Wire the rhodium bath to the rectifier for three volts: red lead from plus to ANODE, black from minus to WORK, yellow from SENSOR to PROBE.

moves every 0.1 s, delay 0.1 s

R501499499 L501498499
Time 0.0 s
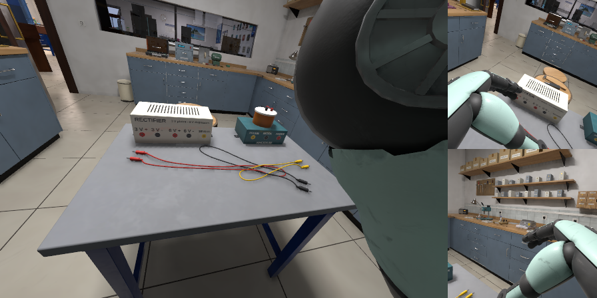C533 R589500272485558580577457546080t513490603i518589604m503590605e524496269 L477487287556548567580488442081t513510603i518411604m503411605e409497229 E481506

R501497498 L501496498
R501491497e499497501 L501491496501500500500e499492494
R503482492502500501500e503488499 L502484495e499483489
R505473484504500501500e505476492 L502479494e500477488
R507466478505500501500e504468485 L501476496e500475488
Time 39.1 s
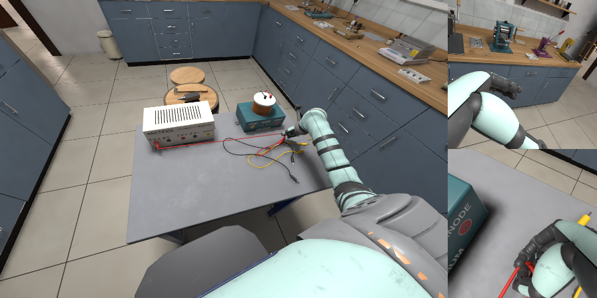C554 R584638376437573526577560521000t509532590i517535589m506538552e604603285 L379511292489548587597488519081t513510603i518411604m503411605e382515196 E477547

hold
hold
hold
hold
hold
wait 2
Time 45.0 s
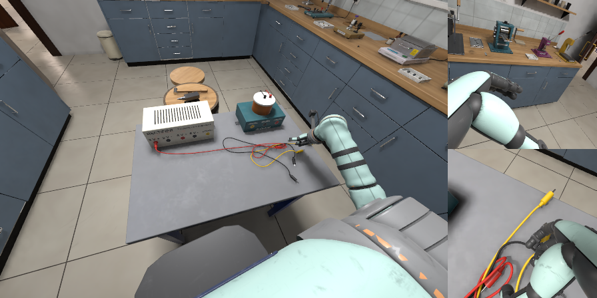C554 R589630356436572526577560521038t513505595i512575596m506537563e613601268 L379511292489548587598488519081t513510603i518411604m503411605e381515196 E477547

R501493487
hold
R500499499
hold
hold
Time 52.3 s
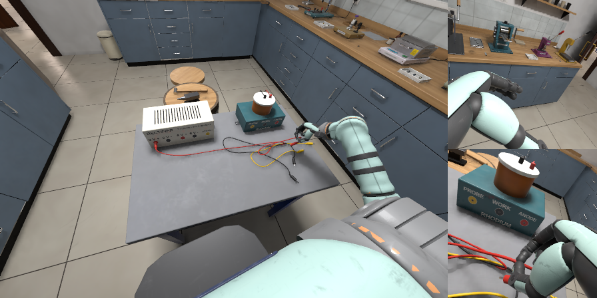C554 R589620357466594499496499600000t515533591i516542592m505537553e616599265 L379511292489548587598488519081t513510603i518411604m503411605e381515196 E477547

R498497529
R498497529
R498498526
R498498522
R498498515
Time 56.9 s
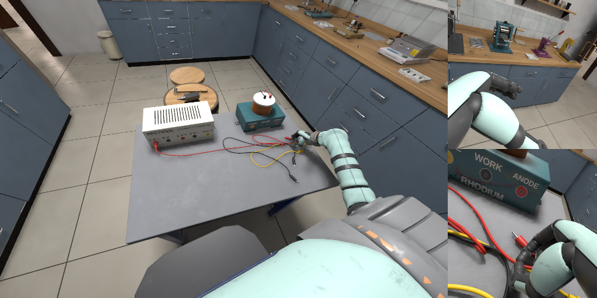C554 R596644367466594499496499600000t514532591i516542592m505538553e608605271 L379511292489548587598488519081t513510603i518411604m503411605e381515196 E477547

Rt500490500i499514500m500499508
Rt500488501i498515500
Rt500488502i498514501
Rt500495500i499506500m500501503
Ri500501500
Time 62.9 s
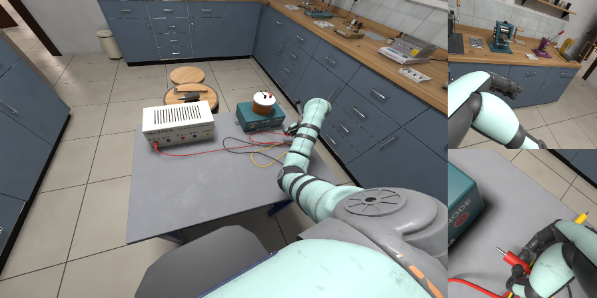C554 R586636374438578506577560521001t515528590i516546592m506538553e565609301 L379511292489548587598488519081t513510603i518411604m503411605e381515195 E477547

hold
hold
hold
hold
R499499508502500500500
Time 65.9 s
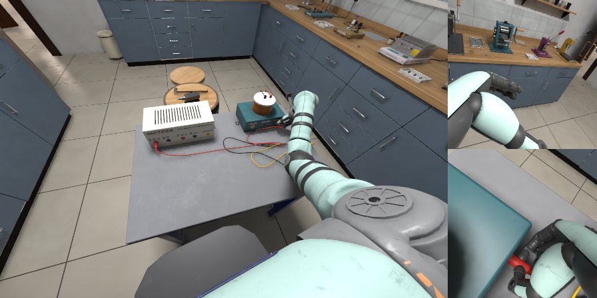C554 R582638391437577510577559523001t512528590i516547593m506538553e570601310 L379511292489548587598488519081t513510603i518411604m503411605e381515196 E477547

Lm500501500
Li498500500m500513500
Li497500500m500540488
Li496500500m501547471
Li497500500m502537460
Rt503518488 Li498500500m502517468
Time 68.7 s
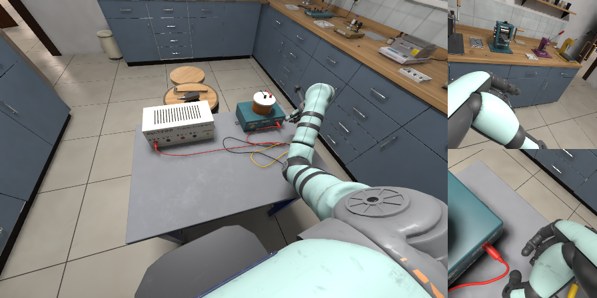C554 R585622382447584506578546542013t514521591i514558592m506536562e568605305 L379510292489548587598488519061t513511603i513411604m505463562e381515195 E477547

R476485490509478485500
R476486490510478486500
R476486490511478486500
R476485489512478487500e516509481
R476486489513478489500e520507480
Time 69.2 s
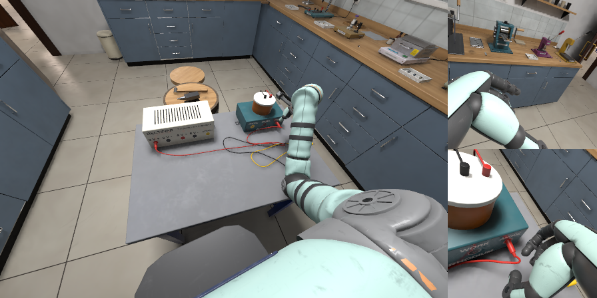C554 R573615377472596507563513577013t514521591i514558592m506536562e570613295 L379511292489548587597488519061t513511603i513411604m505463562e381515195 E477547

R476486489514478491500e521506479
R477486488515478492500
R478487488516478494500
R478487489517478496500
R478487489518478497500
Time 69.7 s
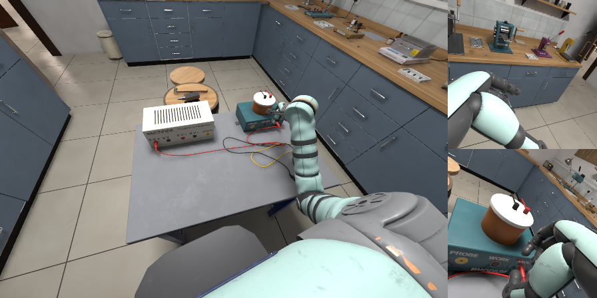C554 R561607372484596525527480594013t514521591i514558592m506536562e581616284 L379511292489548587597488519061t513511603i513411604m505463562e381515196 E477547

R479488488518478498500
R480488488518478498500
R480488489518479499500
R483489491516482499500
R487492493512486499500
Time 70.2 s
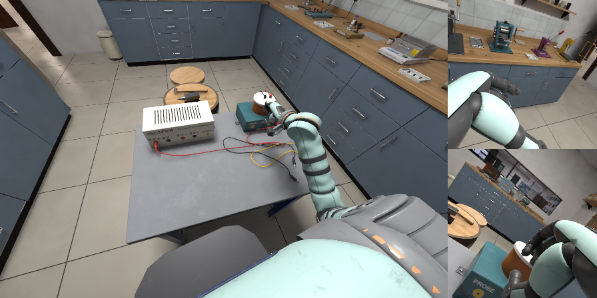C554 R549601367475585547488449585013t514521591i514558592m506536562e593615272 L379511292489548587597488519061t513511603i513411604m505463562e381515196 E477547

R492495495508490500500
hold
R500498499
hold
hold
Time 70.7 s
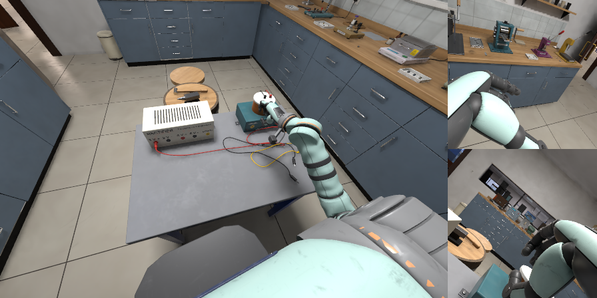C554 R544598365468579553475439575013t514521591i514558592m506536562e598614269 L379511292489548587597488519061t513511603i513411604m505463562e381515196 E477547

L501499499
L503500501500502499500
L507504505500504498500
L511508509499507497500
L516512512499510495500
L521515514500513492500
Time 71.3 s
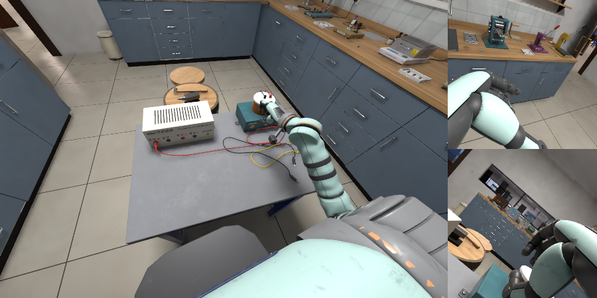C554 R544598365468579553475439575013t514521591i514558592m506536562e598614269 L382513295495549587598486513061t513511603i513411604m505463562e381515197 E477547

L527518516500515489500
L534521517501517486500
L540522517502519481500e496508506
L545521515503520477500e495511507
L549519513504520472500e495511506
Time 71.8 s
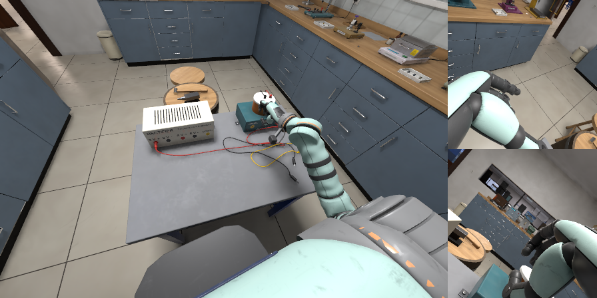C554 R544598365468579553475439575013t514521591i514558592m506536562e598613269 L399524304532545584592463485061t513511603i513411604m505463562e380517199 E477547

L552513509505519466500e495511504
L552505505506517460500e495513504
L547497502506514455500e495514504
L537488501506510451500e495516504
L523481501506505446500
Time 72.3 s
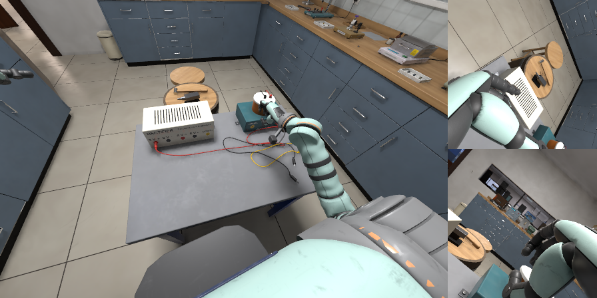C554 R544598365468579553475439575013t514521591i514558592m506536562e598614269 L428529309573499569541420456061t513511603i513411604m505463562e377524202 E477547

L508479504504500441500
L494484511497496437500
L484495518489495435500
L474509523484494434500e494541520
L464524525480491433500e496544517
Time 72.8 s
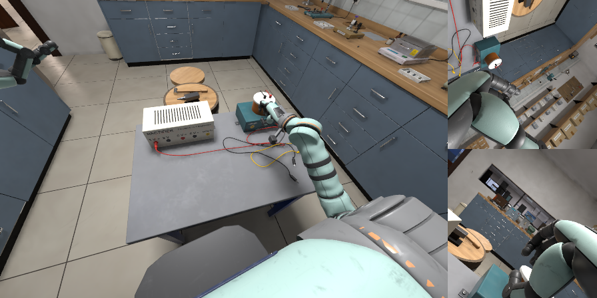C554 R544598365468579553475439575013t514521591i514558592m506536562e598614269 L429519315528436571448427455061t513511603i513411604m505463562e374536207 E477547

L458540523477487434500e499544513
L458556517474485437500e502545508
L462571510472484439500e504546503
L470581502470483442500e507545500
L481588493468484445500e509543497
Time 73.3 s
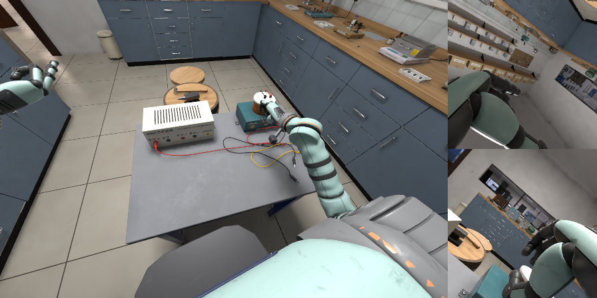C554 R544598365468579553475439575013t514521591i514558592m506536562e598613269 L405546326451490587413505451061t513511603i513411604m505463562e374560212 E477547

L494589483467485448500e512541494
L505585475467487452500e514539492
L515576468468489456500e515536490
L522566464469491460500e515532489
L526554463471493464500e515528488
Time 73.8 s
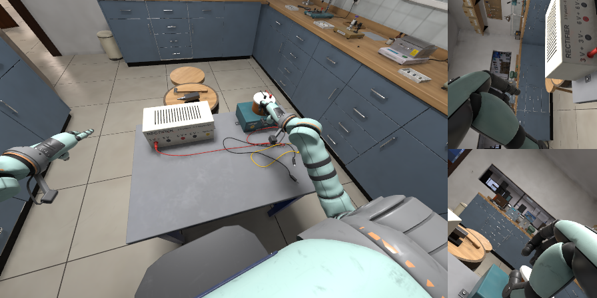C554 R544599365468579553475439575013t514521591i514558592m506536562e598614269 L403597315468580550453533418061t513511603i513411604m505463562e381582207 E477547

L529543463474495467500e515524488
L529532464477497471500e515521488
L526523467480499474500e514518489
L524516471483499478500e512515491
L520510476486500482500e510512492
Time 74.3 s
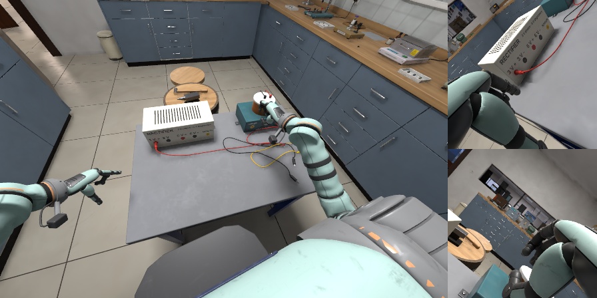C554 R544598365468578553475439575013t514521591i514558592m506536562e598614269 L420620294522597506475512404061t513511603i513411604m505463562e389596200 E477547

L515505481489500486500e508508494
L511503487493500490500e506506496
L507501492496501494500e504504498
L503499496498501497500
L501499498499500499500
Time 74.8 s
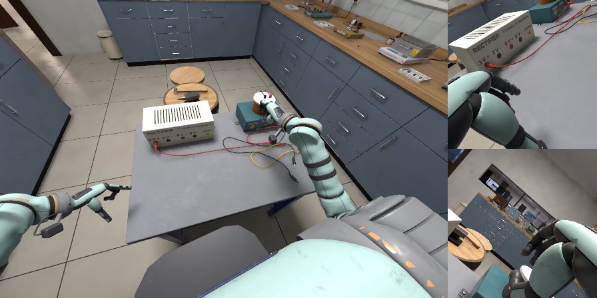C554 R544598365468579553475439575013t514521591i514558592m506536562e598613269 L428624285545589489476501403061t513511603i513411604m505463562e394600196 E477547

hold
hold
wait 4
L500499500
hold
hold
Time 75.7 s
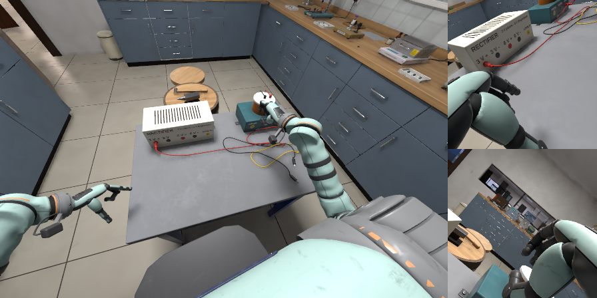C554 R544598365468579553475439575013t514521591i514558592m506536562e598614269 L429624284546588489476500403061t513511603i513411604m505463562e394600196 E477547

hold
B500497497
B500490489
B499480479
B498470468
B498461458
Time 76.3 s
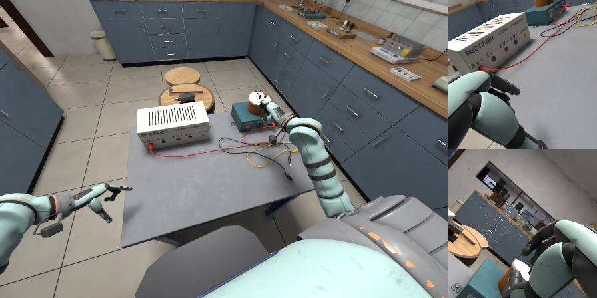C554 R545598365468579553475439575013t514521591i514558592m506536562e600614270 L430624285546588489476500403061t513511603i513411604m505463562e396601197 E477547

L504497500 B498453450
B497446443
B495440437
B495436433
B495434430
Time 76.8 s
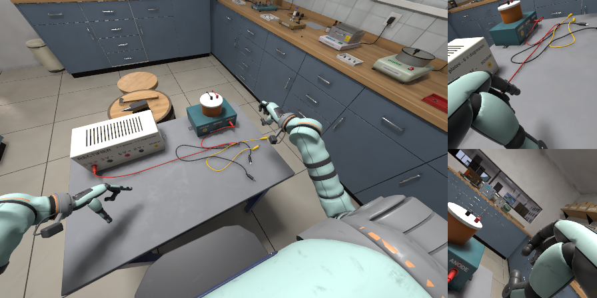C554 R545598365468579553475439575013t514521591i514558592m506536562e599613269 L429624284546588489476500403061t513511603i513411604m505463562e395600196 E477547

B494433429
B494435430
B495437432
B496440437
B496446443
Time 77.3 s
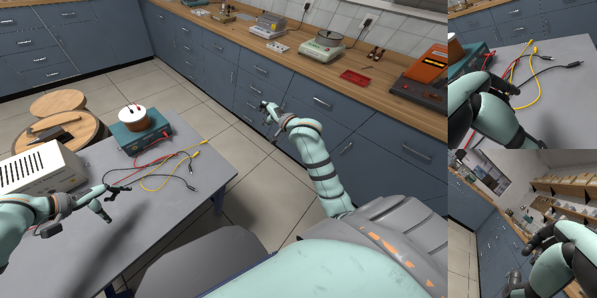C555 R544599364468578553475439575013t514521591i514558592m506536562e598613268 L429624284545588488476500403061t513511603i513411604m505463562e393600195 E477547

B497453450
B498461458
B498470468
B499479478
B500490489
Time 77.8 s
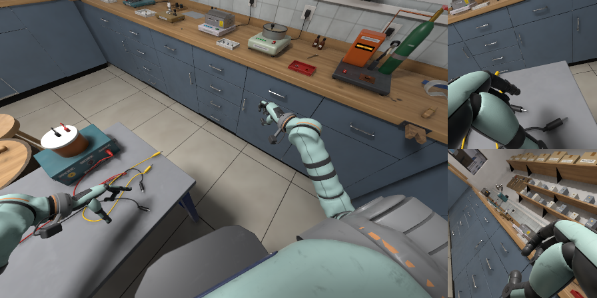C555 R544599364468578553476439575013t514521591i514558592m506536562e596614268 L428624284545588488476500403061t513511603i513411604m505463562e392600195 E477547

hold
hold
hold
hold
hold
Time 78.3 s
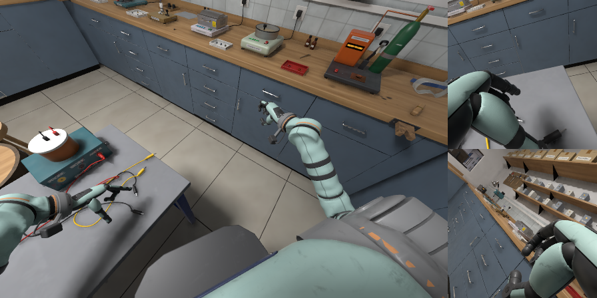C554 R545598365468579553475439575013t514521591i514558592m506536562e599614269 L429624284546588489476500403061t513511603i513411604m505463562e394600196 E477547

hold
hold
hold
E502500
E518500
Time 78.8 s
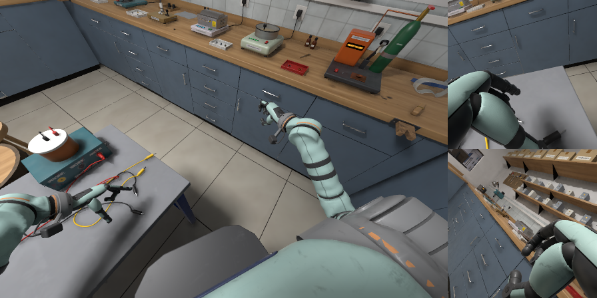C554 R544599365468579553475439575013t514521591i514558592m506536562e598614269 L429624284546588489476500403061t513511603i513411604m505463562e394600196 E477547

E546500
E579500
E609500
E631500
E641500
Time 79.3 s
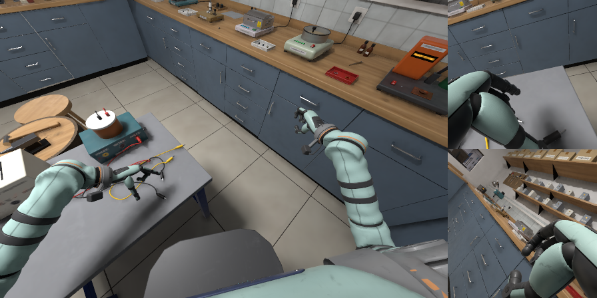C555 R580598348484578560497439579013t514521591i514558592m506536562e605613241 L446624303541588476450500413061t513511603i513411604m505463562e388600228 E493547

E639500
E624500
E597500
E562500
hold
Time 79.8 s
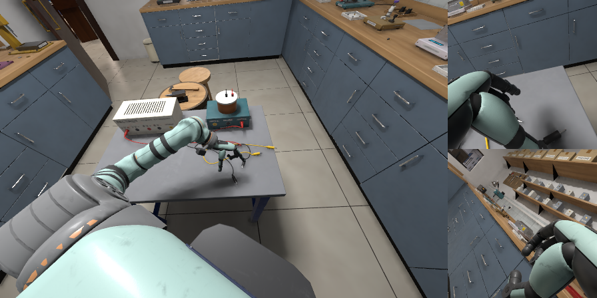C554 R638599271527578556549439562013t514521591i514558592m506536562e587614174 L507625323516588456406500466061t513511603i513411604m505463562e414601304 E534547

hold
hold
hold
hold
hold
L499506501500501500500t500499500i500501500
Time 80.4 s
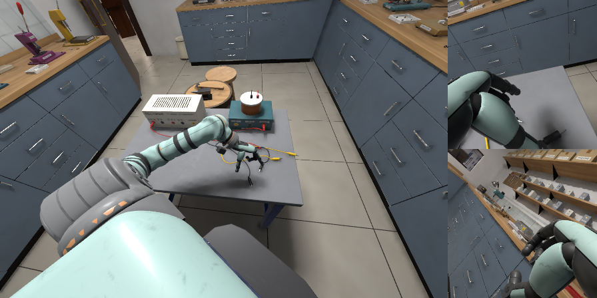C553 R641599256533579553556439556013t514521591i514558592m506536562e580614165 L517625322511588454403500477061t513511603i513411604m505463562e422601313 E540547

L499514503500502500500t500494501i500506501
L499520504500503500500t500491499i500511497
L498525505500504500500t500488495i500515490
L498522504501503500500t500487488i500513487
L499516503501502500500t500489488i500510490
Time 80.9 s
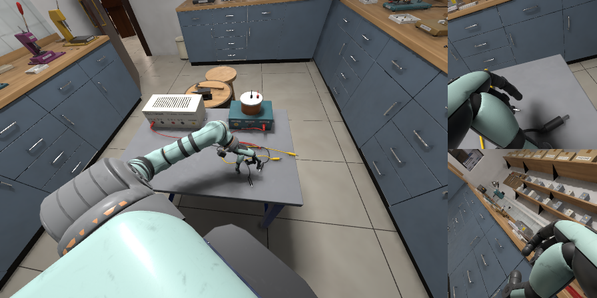C553 R641599256533579553556439556013t514521591i514558592m506536562e580614165 L516635325508588453402500482042t513499602i513427599m505463562e424604311 E540547

L499508501t500489491i500510495
L499501500500501500500t501489496i501510499
Lt501490498i501505499
Lt501496499i501505500
L500499499t500499500
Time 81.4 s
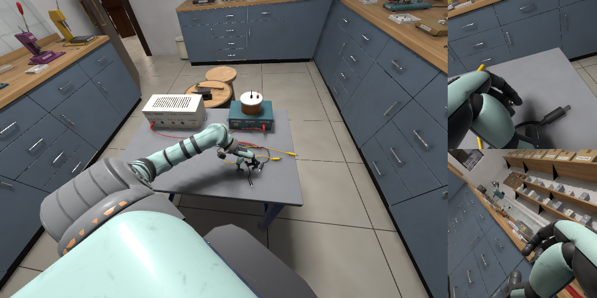C553 R641599256533578553556439556013t514521591i514558592m506536562e580614165 L516639325508588453401500484019t514483591i514439591m505463562e425605310 E540547

hold
Lt500499500
Lt500499500i500501500
L500500498502499500500t500495498i500505498m500500499
L500502494506498501500t500499500i500501500m500501500e499506491
L500505488511497502500t500495499i500504499m500500499
